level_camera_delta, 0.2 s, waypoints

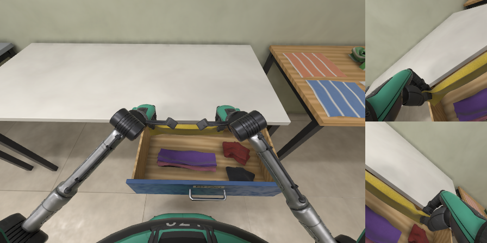R 136 466 338, 0 99 13, 0 -13 99, 0, tips 15 35 125, 21 50 126, 5 51 127, -13 47 122, -28 49 110. L -114 467 345, 0 99 14, 0 14 -99, 0, tips 16 -40 126, 22 -54 127, 3 -50 125, -13 -47 121, -28 -49 109. Base. Head 0 49. Camera 1359, 0 79 61, 100 0 0

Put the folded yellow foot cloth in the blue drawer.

R501520505500500500499t505542478i497478489m501486492l500500500 L501520505t504458477i496527487m502511493r500500500 B500500500
